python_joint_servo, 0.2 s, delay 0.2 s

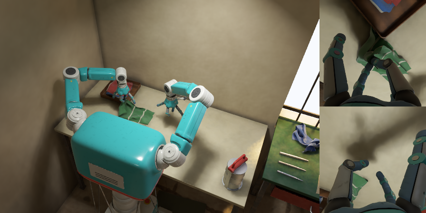R joints 119 35 -113 89 -57 62 71, 485 -83 114, 0 -1 -100, -99 15 0, 27, tips 0 -21 123, 97 0 108, 0 20 123, -96 0 109. L joints 89 63 -80 104 -83 82 62, 475 247 99, 0 0 -100, 100 7 0, 0, tips 0 4 122, 76 0 121, 0 -7 122, -75 0 122. Torso joints 335. Base. Camera -716 -554 1460, 64 29 -71, 41 -91 0
right.servo_j([2.083, 0.609, -1.974, 1.553, -1.002, 1.083, 1.231])
right.gripper.move(0.027)
right.move_thumb(0.000, -0.021, 0.123)
right.move_index(0.097, 0.000, 0.108)
right.move_middle(0.000, 0.020, 0.123)
right.move_ring(-0.096, 0.000, 0.109)
left.servo_j([1.545, 1.108, -1.398, 1.808, -1.456, 1.429, 1.078])
left.gripper.move(0.000)
left.move_thumb(0.000, 0.004, 0.122)
left.move_index(0.076, 0.000, 0.121)
left.move_middle(0.000, -0.007, 0.122)
left.move_ring(-0.075, 0.000, 0.122)
torso.move(0.335)
base.move(0.000, 0.000, 0.000)

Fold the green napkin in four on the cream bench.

right.servo_j([2.044, 0.461, -1.933, 1.380, -0.983, 1.122, 1.161])
right.gripper.move(0.028)
right.move_thumb(0.000, -0.020, 0.123)
right.move_index(0.096, 0.000, 0.108)
right.move_ring(-0.097, 0.000, 0.109)
left.servo_j([1.544, 1.107, -1.399, 1.807, -1.457, 1.428, 1.078])
left.move_thumb(0.000, -0.016, 0.108)
left.move_index(0.075, 0.000, 0.122)
left.move_middle(0.000, 0.023, 0.099)
left.move_ring(-0.076, 0.000, 0.122)
